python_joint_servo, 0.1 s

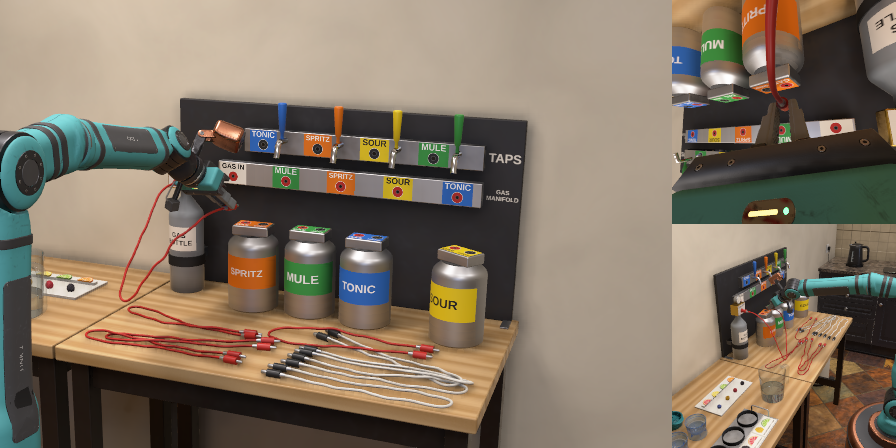R joints 15 -1 101 -32 36 33, 762 -261 1041, 61 -48 -63, 54 83 -12, 14. Camera -1212 -557 1493, 97 2 -24, 3 -100 3
arm.servo_j([0.264, -0.017, 1.763, -0.557, 0.620, 0.579])
arm.gripper.move(0.014)

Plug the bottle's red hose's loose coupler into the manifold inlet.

arm.servo_j([0.243, 0.033, 1.666, -0.388, 0.585, 0.318])
arm.gripper.move(0.000)
